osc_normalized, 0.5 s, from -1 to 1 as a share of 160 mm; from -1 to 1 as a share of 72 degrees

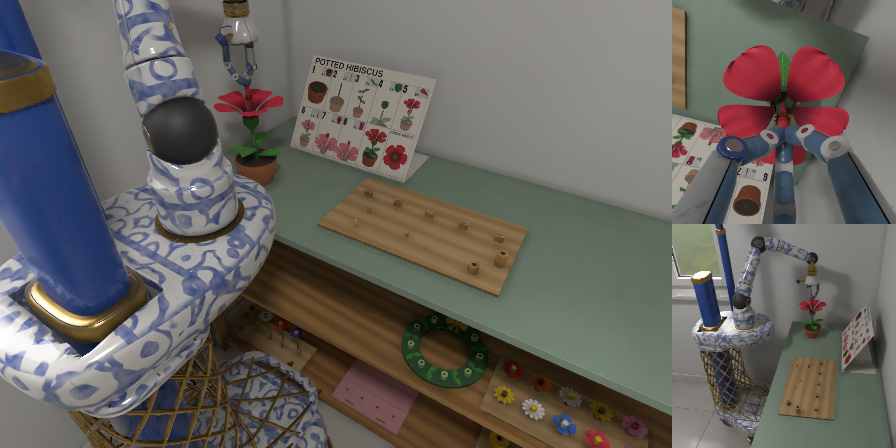R 455 234 298, 0 0 -100, 23 97 -1, 0, tips 0 -6 147, 7 4 147, -6 4 148. Camera -336 -548 669, 67 43 -61, 54 -84 0

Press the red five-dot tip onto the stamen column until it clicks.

[-0.004, -0.004, -0.082, 0.000, 0.000, 0.000, 0.91, 0.000, 0.061, -0.035, -0.071, -0.039, -0.048, 0.069, -0.044, -0.050]
